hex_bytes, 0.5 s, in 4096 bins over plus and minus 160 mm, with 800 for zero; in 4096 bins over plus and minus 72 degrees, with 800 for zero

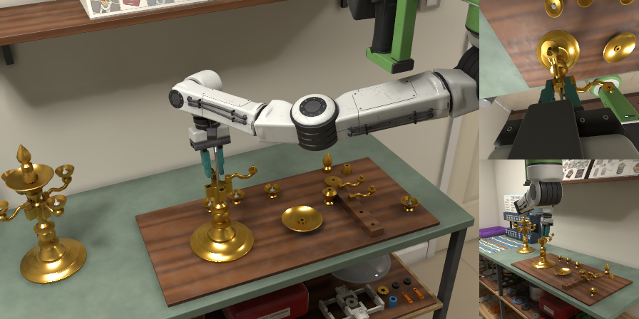R -95 802 1203, 7 98 -17, 93 0 36, 23. Base. Camera 1035, -2 54 84, 100 4 0

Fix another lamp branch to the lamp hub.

8F1B3B7D08407FD95DC12800800800
